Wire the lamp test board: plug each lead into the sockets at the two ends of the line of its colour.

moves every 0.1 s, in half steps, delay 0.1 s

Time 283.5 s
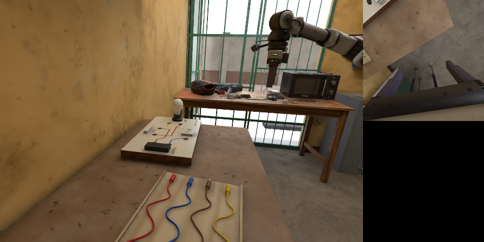C518 R590526448500600500546500589110e677489458

hold
R499500498
R495502494497500503500
R486504483493498504500e496500501
R479506471488498504500e490498500
R470506457484498508500e486500501
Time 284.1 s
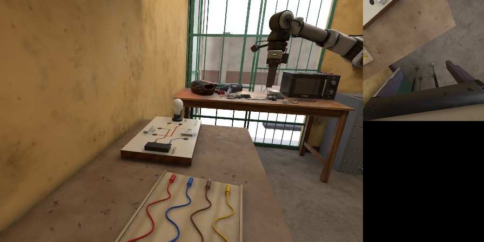C518 R589527446499600497546503589110e676489458

R462506443478500511500e484502503
R456506433473500511500e480502504
R451502421469500512500e477504503
R445498408463502515500e474504503
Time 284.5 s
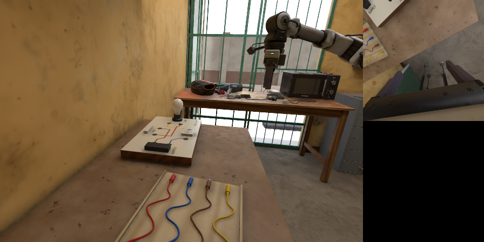C518 R581528435492598482544520587110e673489459

R441490399457504514500e471504503
R439482390452508514500e467506504
R436472384448512512500e464506503
R434462381442514508500e460506502
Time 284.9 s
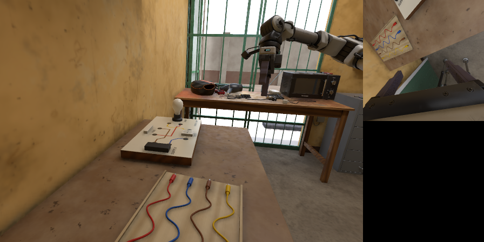C518 R568526414482587454544549576110e666490459

R432452382440518505500e456506500
R427442389436524501500e456508500
R424436397432528496500e455508498
R418434409431534489500e451508496
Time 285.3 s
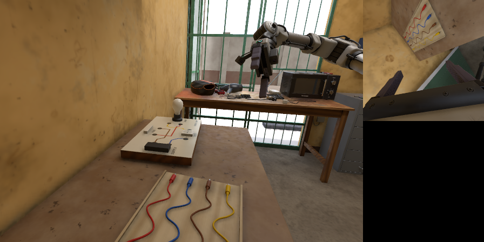C518 R556518392472564428548574547110e657491459

R412436424432538483500e449508495
R408444441431542476500e448508493
R402460459434546469500e450510492
R397480475436550462500e447510489
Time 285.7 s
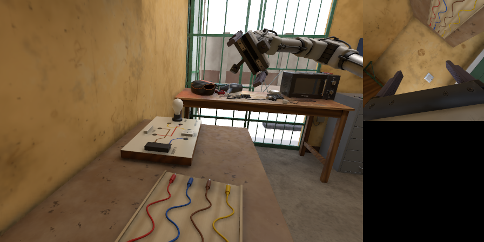C518 R535503372453524415563577487110e646492458

R396504489441552456500e445510486
R400532501446554449500e445508483
R409562509450556442500
R423588513457558437500e447508479
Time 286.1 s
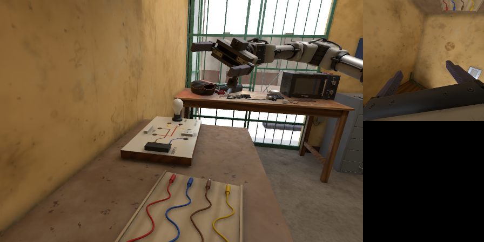C518 R513504369428508431567537435110e634493455

R438592519459558438500e448508478
R450574528461560439500e455506480
R461550532459560443500e455506477
R475546533459562443500e457504476
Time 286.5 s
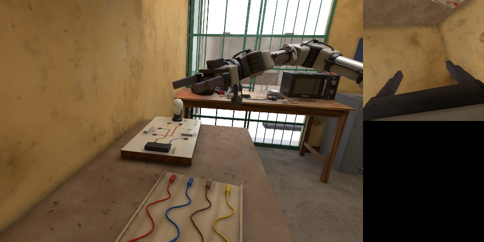C518 R499521373412527460538487408110e623495450

R485556538459564440500e457502473
R496570542461568439500e456498469
R505580545465572441500e453498464
R515584544469578443500e452494460
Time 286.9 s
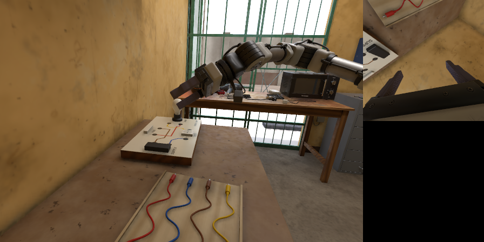C518 R496533381419557488480454413110e614496445

R524580542471582446500e451494455
R533570538478584451500e452492451
R541554531485580456500e455492451
R547540523491576461500e461490452
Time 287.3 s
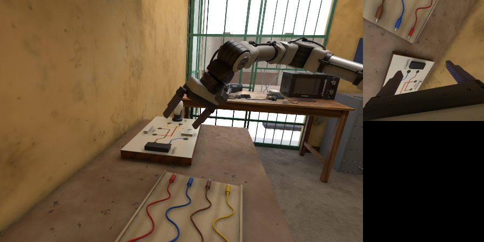C518 R501550390448585513421459455110e604495436

R550526514497570464500e465492454
R549514506500562469500e469496458
R548506502504556473500e474496462
R544500500505550478500e477496465
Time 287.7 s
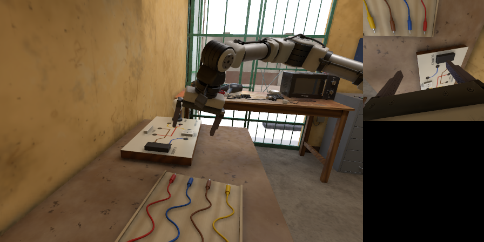C518 R511556393484595527402482504110e596493427

R537496495506544479500e479500468
R533492493506536482500e483498473
R528492493507528487500e487498477
R522492495507522489500e490498482
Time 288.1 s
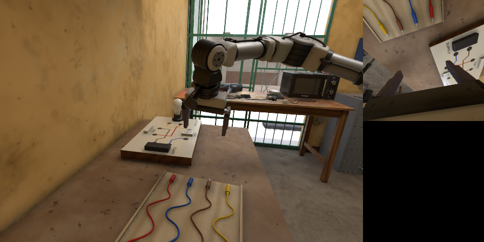C518 R520556393508594533407496536110e592493420

R515494496504516492500e494498487
R509496498502510496500
hold
hold
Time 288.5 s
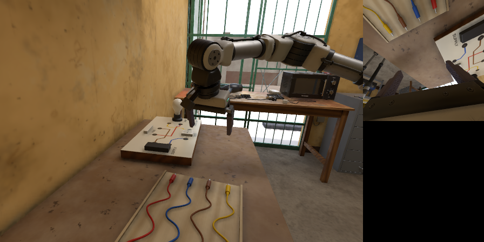C518 R523554392518592534412500547110e590492417

hold
B502500502
B512501512
B527502526
B542504540
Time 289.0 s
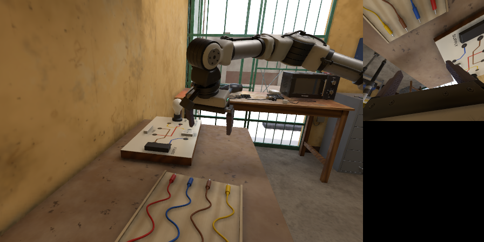C518 R522554390517592534411499546110e588492417

B550505548
B550505548
B542504541
B528503527
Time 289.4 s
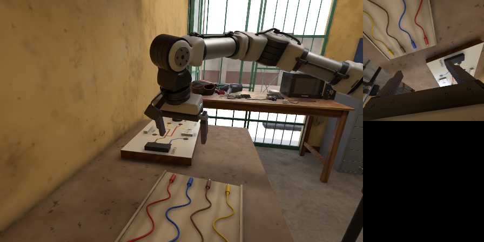C518 R499555371513592536406500534110e562492406

R503496500 B511501511
hold
R504494502500500500500
hold
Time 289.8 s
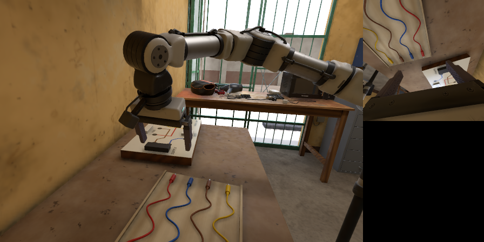C518 R491555363512592537405500530110e552492401

hold
hold
hold
hold
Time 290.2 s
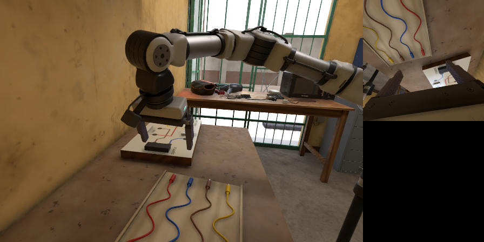C518 R492554363512592537405500530110e553492401

R500502500500500500460
R500510500506500498460
R500520500512500496460
R500534500521500494500
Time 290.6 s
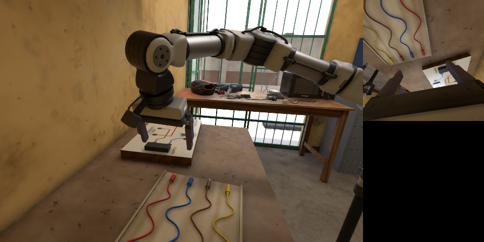C518 R492555363512591539405500530110e552493400

R501544502526500491500
R500552500529500492460
R502554499532500492460e479534440
R503550500531500490460e484528436
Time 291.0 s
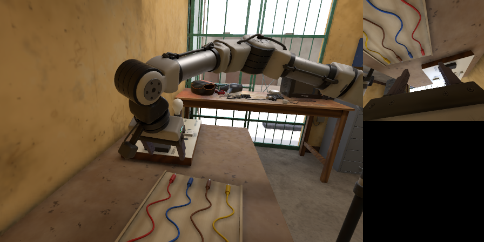C518 R492564364518582554405501530067e548499391

R502542499528500493469e488522438
R500530500519500495500e492520455
R500520500513500497500e494518471
hold
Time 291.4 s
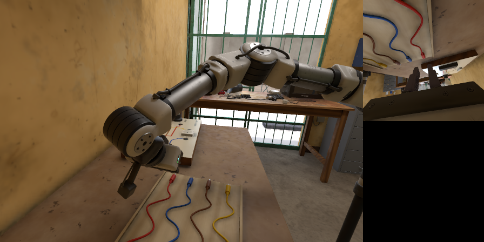C518 R492573363522569569405500530022e545505379

R499504498
hold
R500500500
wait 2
R505512516502498499497
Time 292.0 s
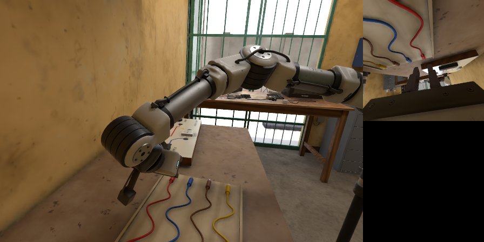C518 R492574363522567571405500530022e544506377

R509524534502498499497
R512534547
R515538550500498500500
R512538540e503502529
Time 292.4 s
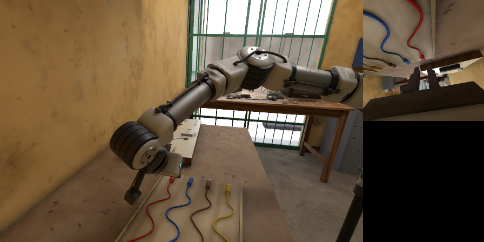C518 R494578369522566571404500529019e545507383

R508532522
R502526509
R501524504
R500516500
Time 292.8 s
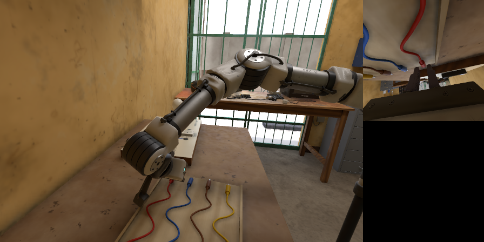C518 R496585375521566572404500528019e545508387

hold
hold
R500500500500500500481
hold
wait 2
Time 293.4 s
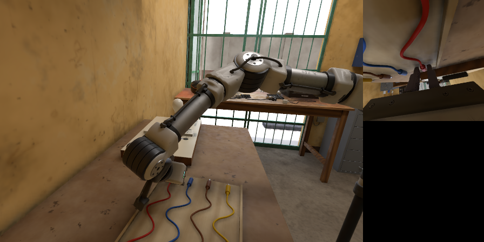C518 R496588375522566572404500529019e545510387

hold
hold
hold
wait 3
R500480500498504504500
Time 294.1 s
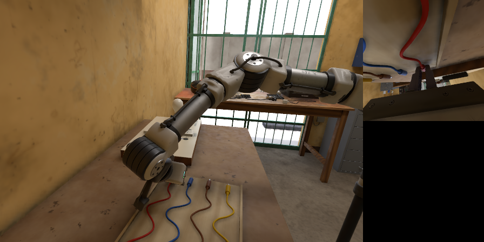C518 R496588375522566572404500529011e545510387

R500460500493508511500
R498444507488512517500
R495442517484516521500e522448549
R493448529481518524500e528448560
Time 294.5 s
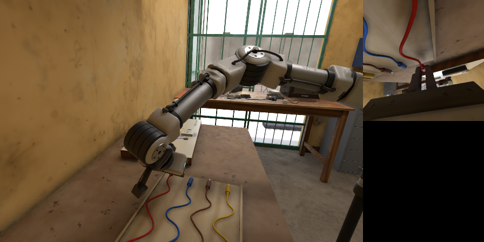C518 R495580376520571568406495533011e546504392

R490460539480520526500e531456563
R487472547480520526500e532466564
R485478548480520526500e535472565
R485482551480520526500e536484569
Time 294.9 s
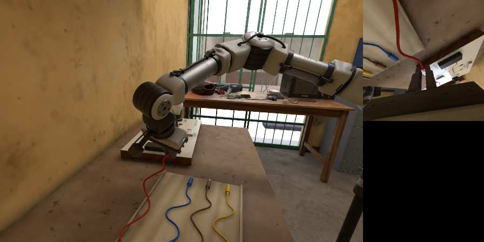C518 R493571383514583554414483548011e553494405

R486482553480520526500e538500575
R485482554479520525500e542502574
R483484552482518525500e541510570
R483484552482518525500e541520570
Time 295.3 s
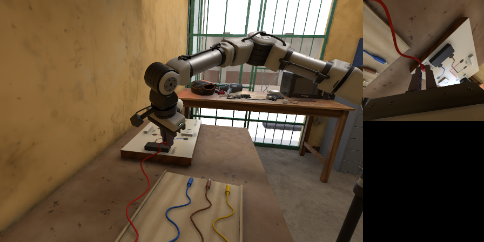C518 R490567395504592540426476563011e562493420

R483486552480520526500
R483488555480520526500
R483490555480520526500
R483492555480520526500
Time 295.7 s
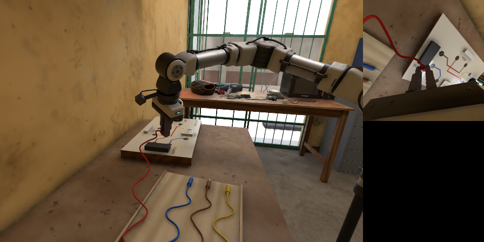C518 R487564406490596527442473576011e571496433

R483494555480520526500
R481496556480518526500e548514543
R483498558480518526500
R483498558480520526500
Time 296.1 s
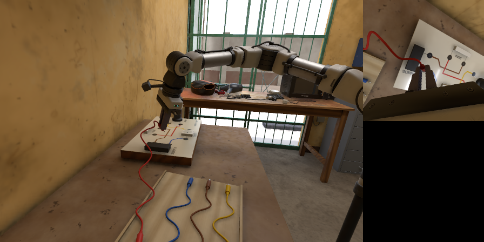C518 R483563418474595515459475588011e581499444

R483498558480520526500
R483498558480520526500
R481496559482520528500e542528530
R481498559483520527500e541524526
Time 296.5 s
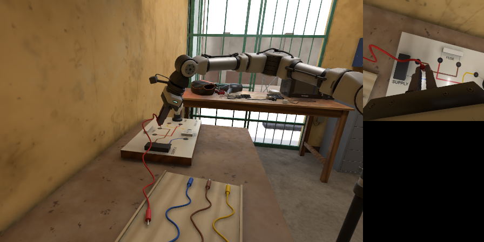C518 R479563430458590507477482596011e591505451

R483500558482518525500
R483508555482518525500
R485520551482518525500
R489536534485514520500
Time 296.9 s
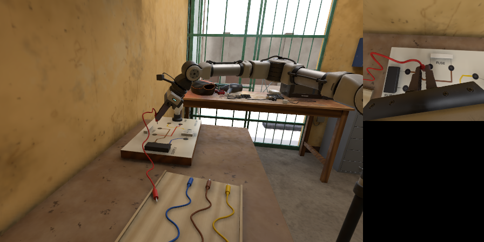C518 R475563443442581502493492599011e599512456

R494548518492510512500e514538511
R497544505495504507500e505524506
R500530503498502504500
R501516502
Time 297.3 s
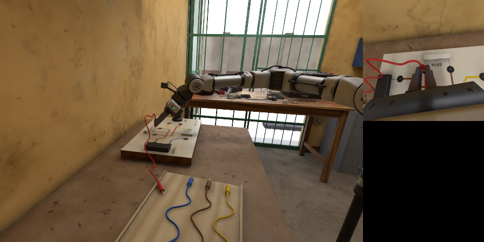C518 R474571447434575501501500600011e602521458

hold
hold
hold
hold
R497504500
